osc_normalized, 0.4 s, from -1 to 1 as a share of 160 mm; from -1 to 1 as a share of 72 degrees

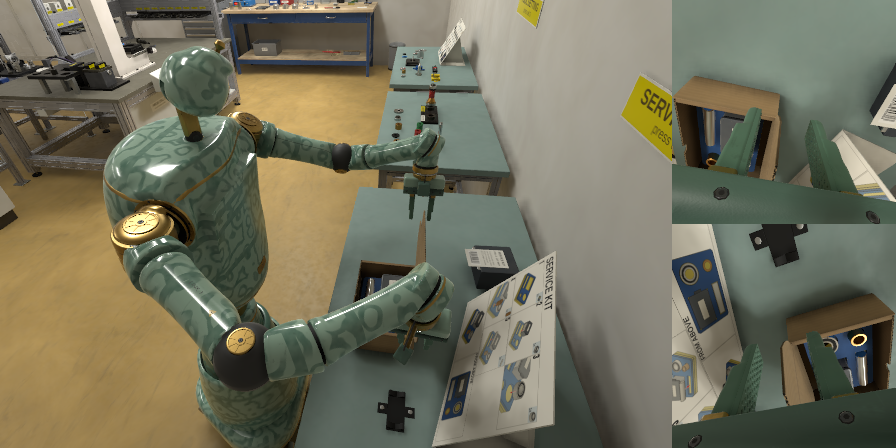R 567 -227 196, 2 22 -98, -100 10 1, 40. L 583 202 199, 0 -21 -98, 100 -2 0, 40. Base. Camera 503 -679 853, -15 77 -62, 99 17 -4

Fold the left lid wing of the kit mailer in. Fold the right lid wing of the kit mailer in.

[0.055, -0.005, 0.019, -0.002, -0.001, 0.052, 0.27, 0.000, 0.000, 0.000, 0.000, 0.000, 0.000, 0.27, 0.000, 0.000, 0.000]
